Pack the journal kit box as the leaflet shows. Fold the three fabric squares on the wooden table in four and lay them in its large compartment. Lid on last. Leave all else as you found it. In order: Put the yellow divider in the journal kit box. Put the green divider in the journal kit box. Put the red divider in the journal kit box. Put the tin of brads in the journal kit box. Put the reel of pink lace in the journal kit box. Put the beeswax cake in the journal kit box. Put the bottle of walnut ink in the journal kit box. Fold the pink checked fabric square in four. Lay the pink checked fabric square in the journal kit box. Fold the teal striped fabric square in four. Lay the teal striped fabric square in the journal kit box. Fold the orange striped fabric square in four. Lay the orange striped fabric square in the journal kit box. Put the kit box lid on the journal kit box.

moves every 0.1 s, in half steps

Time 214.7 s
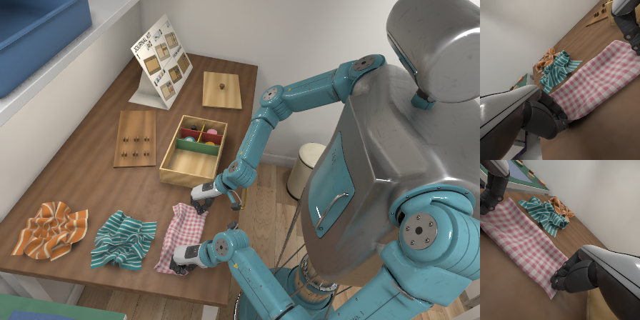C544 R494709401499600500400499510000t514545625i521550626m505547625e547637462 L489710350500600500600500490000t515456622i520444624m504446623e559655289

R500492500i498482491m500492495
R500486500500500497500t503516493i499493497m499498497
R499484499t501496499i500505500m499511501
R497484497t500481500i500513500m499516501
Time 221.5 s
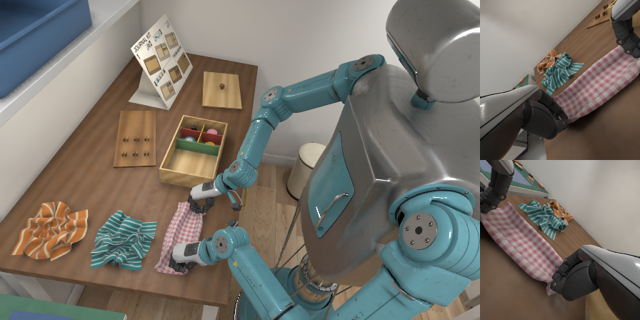C544 R493707400497600501400497509000t516542622i521554624m504552623e547637462 L489706350500600500600500490000t515455622i520444625m504446623e558655289

R490458502500500494500 L490460502
R486458504m500497499 L487458502
R482460502t503512495i498489495 L482458502499500501500
R478462504500502503500e485478505 L477462501499500504500
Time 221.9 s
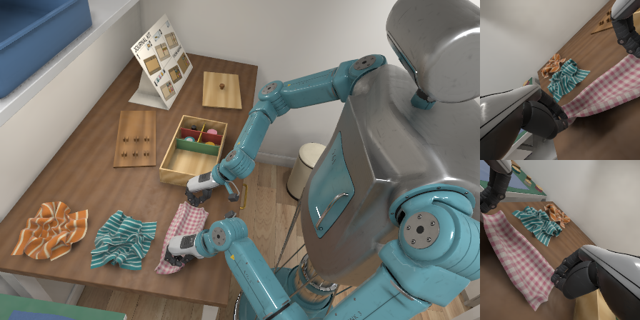C544 R490698400499600501400499509000t514550619i522551623m504551623e544634464 L486697350499600500600501490000t515455622i520444625m504446623e555653289

R479470502500500506500t501492505i499500502m500500503 L479470502500500506500
R487484502t501493505 L489486501
Rt501493503m500502501
Rt502506498i498491496m501497498 L500500500
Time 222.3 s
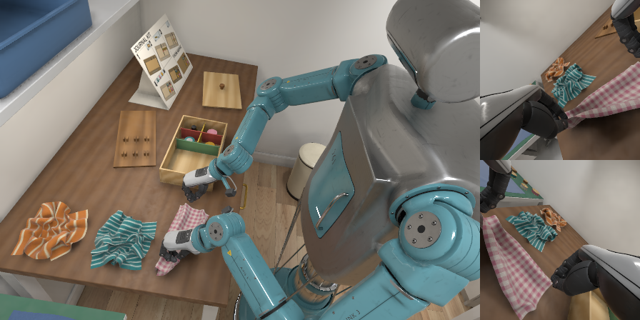C544 R487694401497600501400497509000t514547623i522553626m504552625e543631464 L483693350497600500599503490000t515455622i520444625m504446623e553653289

Rt502504499i499493497m501497499
R500502500t502499501i499496499m500499500
R501504499500502500500t501498500i500497499
R503510497500504500500t501497500i500497499
R504514496499506499500
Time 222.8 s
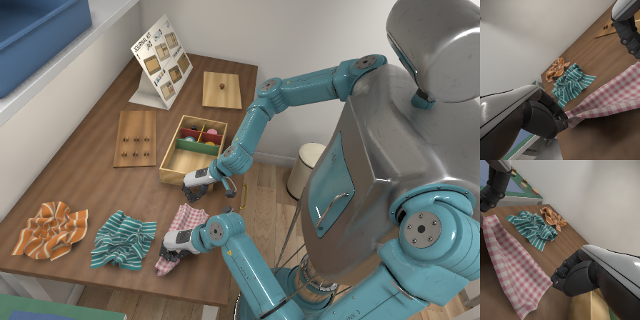C544 R488695401497600501401497510000t514546622i522553626m504551625e543632464 L483693350497600500599503490000t515455622i520444625m504446623e553653289

R504522496500508497500i500498499
R505528494500512497500t500498500
R507530493500514497500
R507530493500514497500
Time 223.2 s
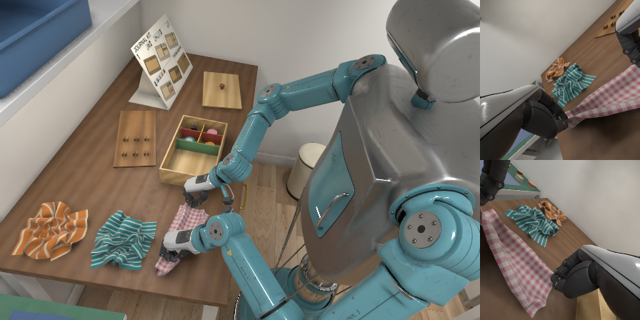C544 R489700399499600501402499518000t514546622i522552625m504551625e544635460 L483693350497600500599503490000t515455622i520444625m504446623e553653289

R507528495500510497500m500501501
R503524497i500499500
R501518499
R501510499
